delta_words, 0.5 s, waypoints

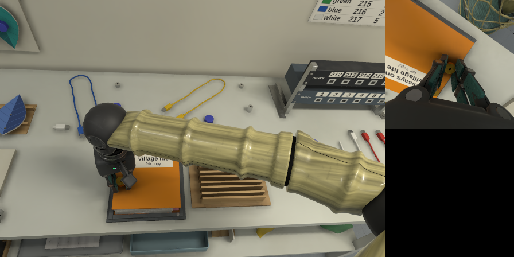R -116 644 303, 0 100 0, -95 0 -30, 20. Camera 1522, 9 80 60, 99 -11 0

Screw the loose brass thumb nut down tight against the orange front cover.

R right 2 cw 60 close 20
